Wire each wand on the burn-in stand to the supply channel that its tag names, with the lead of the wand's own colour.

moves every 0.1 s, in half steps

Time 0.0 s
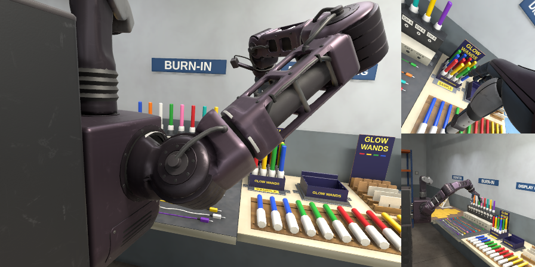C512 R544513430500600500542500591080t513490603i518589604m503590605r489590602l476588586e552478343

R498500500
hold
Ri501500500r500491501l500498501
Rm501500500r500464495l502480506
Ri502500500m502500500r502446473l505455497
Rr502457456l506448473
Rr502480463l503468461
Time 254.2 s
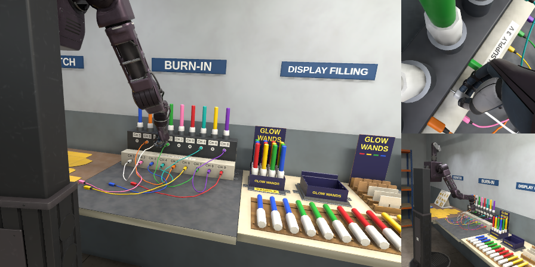C512 R446571525442573535575565489006t511529604i520548605m506548606r492536547l482535543e451507446

R501498514t505525489
Ri498488495
hold
hold
hold
R503498518
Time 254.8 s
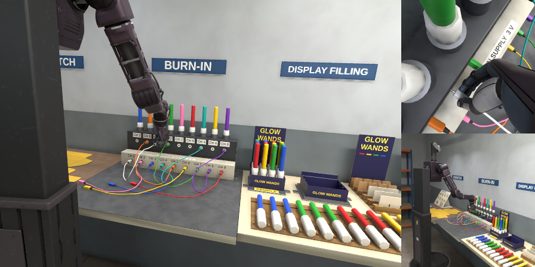C512 R445571525442573535575565488006t512528605i520547605m508546605r492536547l482535543e451507447

R504498522t505531485i497487495m496486493
R504498524i496486494m496486492
Rt504531485
Ri497486493
hold
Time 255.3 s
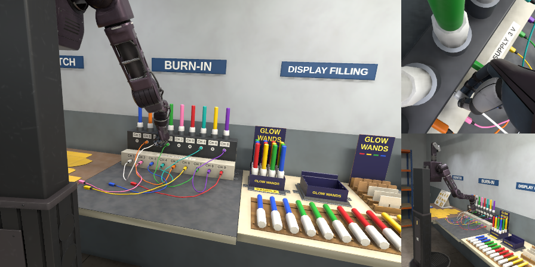C512 R446571526442573535575565488006t511528605i517547605m506546605r492536547l482535543e451506449

R500502504500500500500
hold
hold
hold
hold
R498500502500500500500
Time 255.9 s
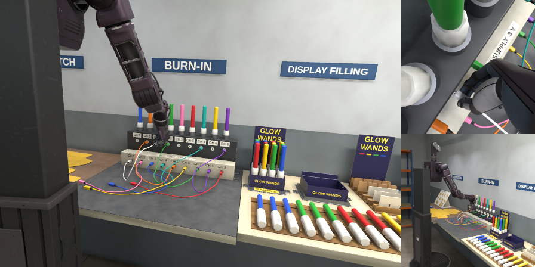C512 R445571526442574535575565487006t511528605i518547605m506546605r492536547l482535543e451506448

hold
hold
hold
R498500500500500500500t504531485
hold
hold
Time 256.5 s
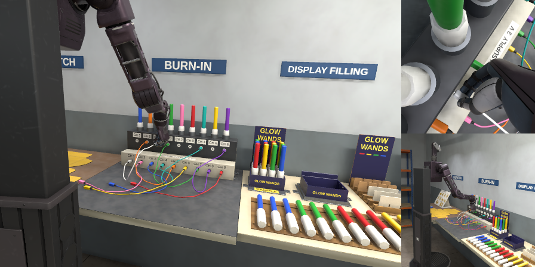C512 R445571526442574535575565487006t511528605i518547605m506546605r492536547l482535543e451506448

hold
R498500502t502523491i500490496m498489494
R501498508502498500500t500507498i500497499m499497498
R503498512504496502500t500499500i499501500m500501500
R503498512t500497500i499503500m501503500
Rt501496500i500505500m501507500
Rt502492499i501511500m501514499r500499501l500499501
